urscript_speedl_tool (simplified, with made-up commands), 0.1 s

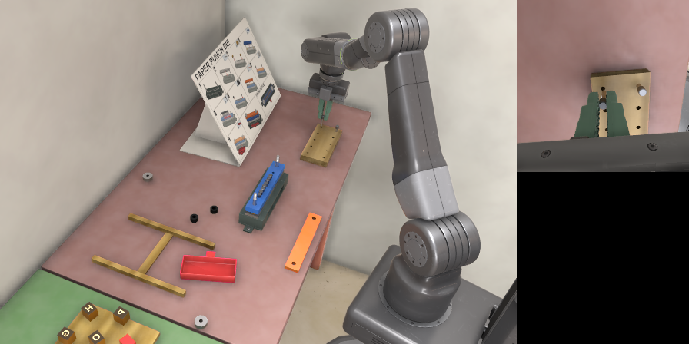R 259 843 1274, 0 100 0, 93 0 -37, 8. Base. Camera 908, 5 65 76, 100 -7 0

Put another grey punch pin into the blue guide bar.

speedl(in_tool([-0.067, -0.009, -0.212, 0.00, 0.00, 0.00]), a=5)
rq_move(255)
set_base([0.000, 0.000, 0.00])
